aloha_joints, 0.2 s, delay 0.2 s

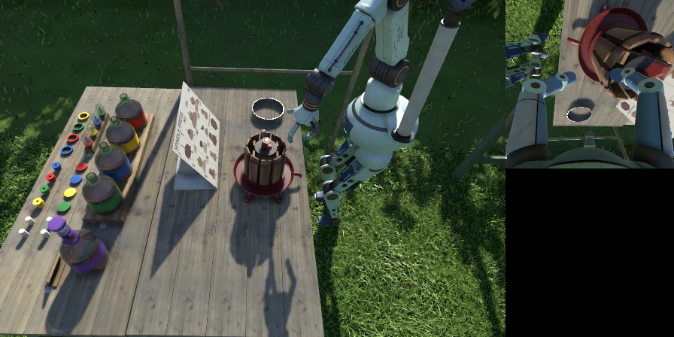R joints -40 15 116 -16 39 63, 356 268 278, 15 -1 -99, 97 -21 15, 109, tips 0 -32 147, 37 21 147, -98 56 127. Torso joints 300. Base. Camera 529 1128 1165, 0 -61 -79, -100 -3 3
[-0.698, 0.262, 2.024, -0.271, 0.680, 1.106, 0.77, 0.000, -0.032, 0.147, 0.037, 0.021, 0.147, -0.098, 0.056, 0.127, 0.300, 0.000, 0.000, 0.000]

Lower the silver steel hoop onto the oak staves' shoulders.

[-0.434, 0.150, 2.206, 0.075, 0.580, 0.873, 0.77, 0.000, -0.032, 0.147, 0.037, 0.021, 0.147, -0.098, 0.056, 0.127, 0.300, 0.000, 0.000, 0.000]
